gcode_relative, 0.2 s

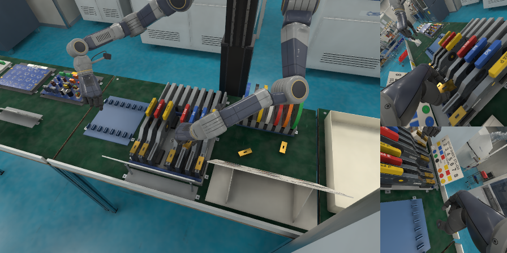R 445 -499 1012, 13 -13 -98, 71 71 0, 16, tips 15 25 124, 15 68 125, 6 43 74, -10 40 66, -21 39 59. L 491 -79 960, -1 0 -100, 27 96 0, 9, tips 15 -30 124, 15 -64 125, 6 -45 63, -10 -43 56, -22 -41 51. Base. Camera 935 117 1716, -55 -23 -80, -30 95 -7

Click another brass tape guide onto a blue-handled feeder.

T1 G91 G1 X0.0 Y0.0 Z0.0 A0.0 B0.0 C0.0 S15.4
T2 G91 G1 X26.1 Y-19.9 Z-19.2 A0.1 B0.4 C8.2 S0.0
